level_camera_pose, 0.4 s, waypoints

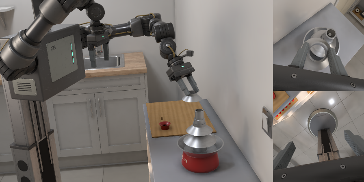R -181 359 1489, 0 100 0, -37 0 -93, 110. L 192 492 1397, 40 77 -50, -79 0 -62, 43. Base. Camera 791, -2 32 95, 100 7 0
R455590622500600500463500407110 L548623599540577450421500438043 B500500500

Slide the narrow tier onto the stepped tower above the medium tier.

L552625580538576448420500440032
